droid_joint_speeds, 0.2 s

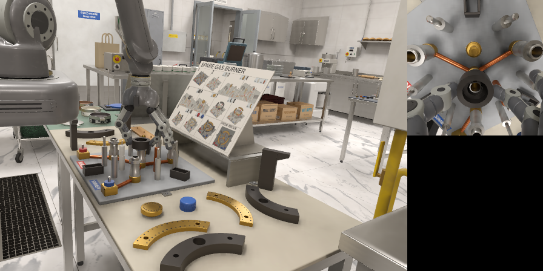R joints -42 30 -10 133 9 19 46, 388 202 106, 3 0 -100, 86 -52 3, 50, tips 0 -38 175, 30 94 176, 0 35 178, -30 95 176. Torso joints 842. Base. Camera 66 -740 405, 49 83 -27, 87 -49 8

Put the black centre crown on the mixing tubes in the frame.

[0.03, 0.05, 0.02, -0.02, 0.02, -0.03, -0.01, 0.77, 0.000, 0.000, 0.000, 0.000, 0.000, 0.000, 0.000, 0.000, 0.000, 0.000, 0.000, 0.000, 0.000, 0.000, 0.000, 0.00]
